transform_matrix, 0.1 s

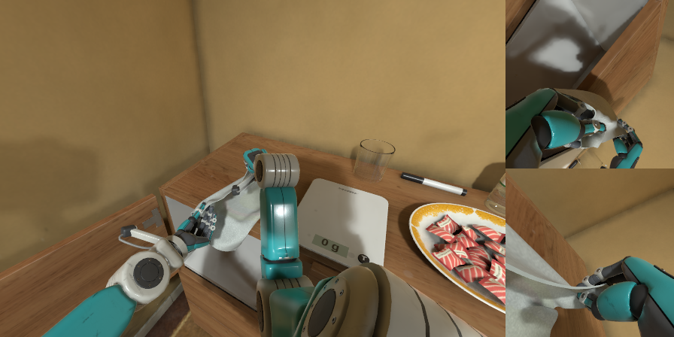R 323 -451 855, 27 -42 -87, 73 -50 47, 0, tips 9 31 80, 13 36 83, 2 36 83, -8 30 80, -18 32 72. L 339 -297 855, 14 -92 37, -6 37 93, 0, tips 10 -29 83, 14 -35 83, 3 -30 83, -8 -28 80, -18 -30 72. Head -60 33. Camera 105 -80 1144, 42 -72 -55, -87 -50 0
right matrix: 0.628 0.729 0.271 0.323 0.759 -0.497 -0.422 -0.451 -0.173 0.470 -0.865 0.855; gripper: 0.000; thumb: 0.009 0.031 0.080; index: 0.013 0.036 0.083; middle: 0.002 0.036 0.083; ring: -0.008 0.030 0.080; little: -0.018 0.032 0.072
left matrix: 0.988 -0.062 0.138 0.339 0.151 0.369 -0.917 -0.297 0.006 0.927 0.374 0.855; gripper: 0.000; thumb: 0.010 -0.029 0.083; index: 0.014 -0.035 0.083; middle: 0.003 -0.030 0.083; ring: -0.008 -0.028 0.080; little: -0.018 -0.030 0.072
head: -1.046 0.576

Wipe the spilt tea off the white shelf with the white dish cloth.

right matrix: 0.628 0.730 0.270 0.309 0.759 -0.497 -0.422 -0.452 -0.174 0.470 -0.865 0.848; thumb: 0.012 0.042 0.075; index: 0.013 0.027 0.078; middle: 0.003 0.032 0.081; ring: -0.008 0.031 0.080
left matrix: 0.991 -0.049 0.124 0.327 0.133 0.363 -0.922 -0.297 0.000 0.931 0.366 0.846; thumb: 0.012 -0.051 0.072; index: 0.013 -0.021 0.078; middle: 0.003 -0.023 0.080; ring: -0.008 -0.029 0.080; little: -0.018 -0.031 0.072
